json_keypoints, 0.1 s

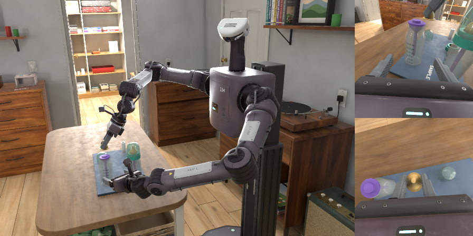R 623 -187 156, 55 -10 -83, -18 -98 0, 30. L 605 1 86, 32 -93 -21, -95 -32 0, 88. Base. Camera 739 1116 698, -33 -89 -32, -94 35 -3
{"right": {"points": [557.0, -174.5, 255.6, 627.7, -162.4, 156.2, 618.6, -211.5, 156.4]}, "left": {"points": [567.3, 112.0, 110.9, 554.4, -16.6, 86.1, 656.5, 18.5, 86.1]}, "base": [0.0, 0.0, 0.000]}

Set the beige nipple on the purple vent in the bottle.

{"right": {"points": [560.9, -131.8, 271.0, 631.1, -114.8, 172.0, 625.5, -164.0, 172.0]}, "left": {"points": [567.2, 111.8, 110.8, 554.3, -16.8, 86.0, 656.4, 18.3, 86.0]}, "base": [0.0, -0.1, 0.000]}
